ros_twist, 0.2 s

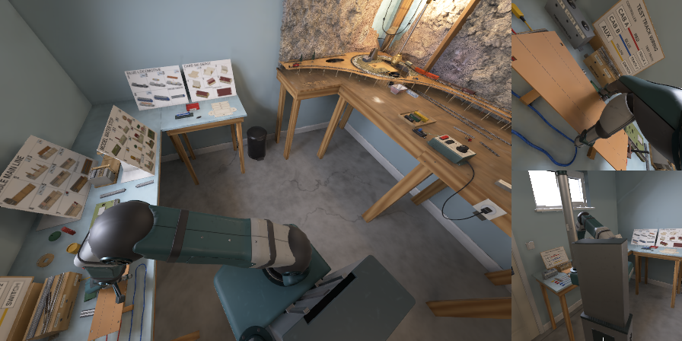R 366 545 74, 20 -5 -98, 24 97 0, 88, tips 16 -5 125, 21 99 126, 4 98 125. Base. Camera 4 133 858, 53 -34 -78, -54 -84 0

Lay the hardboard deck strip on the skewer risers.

twist: {linear: {x: 0.000, y: -0.008, z: 0.185}, angular: {x: 0.03, y: 0.04, z: -0.04}}
gripper: {position: 0.073}
thumb: {thumb_x: 0.000, thumb_y: 0.000, thumb_z: 0.000}
index: {index_x: 0.000, index_y: 0.000, index_z: 0.000}
middle: {middle_x: 0.000, middle_y: 0.000, middle_z: 0.000}
cmd_vel: {linear: {x: 0.000, y: 0.000}, angular: {z: 0.00}}
